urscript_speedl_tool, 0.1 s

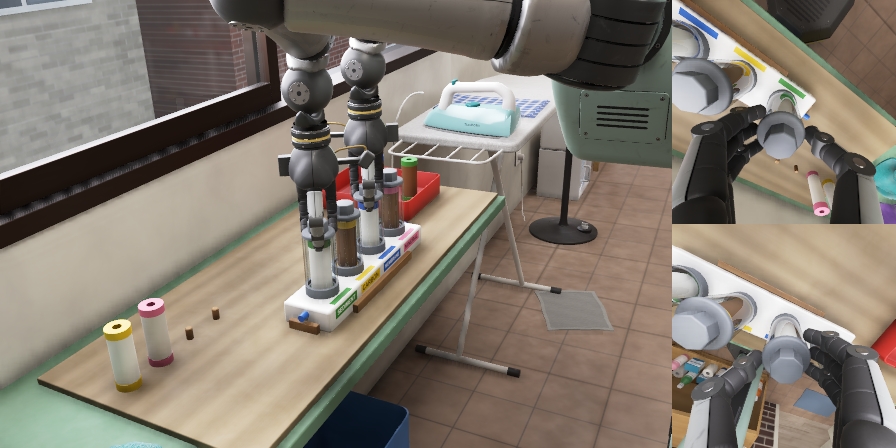R 34 440 1152, 0 100 0, 0 0 100, 51, tips 0 -33 145, 23 30 147, 0 36 147, -23 31 147. L -53 439 994, 0 100 0, 1 0 -100, 52, tips 0 32 145, 23 -29 147, 0 -37 147, -23 -31 147. Base. Camera 1424, -2 39 92, 100 6 0

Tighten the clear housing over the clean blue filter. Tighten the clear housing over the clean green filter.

speedl(in_tool([0.008, 0.001, -0.001, -0.01, 0.00, 1.83]), a=5) # right
rq_move(187) # right
set_thumb([0.000, 0.128, -0.072]) # right
set_index([0.000, -0.064, -0.022]) # right
set_middle([0.000, -0.083, -0.032]) # right
set_ring([0.000, -0.074, -0.022]) # right
speedl(in_tool([-0.004, -0.004, 0.002, -0.07, 0.05, 1.78]), a=5) # left
rq_move(187) # left
set_thumb([0.000, -0.124, -0.062]) # left
set_index([0.000, 0.074, -0.022]) # left
set_middle([0.000, 0.087, -0.032]) # left
set_ring([0.000, 0.073, -0.022]) # left
set_base([0.000, 0.000, 0.00])
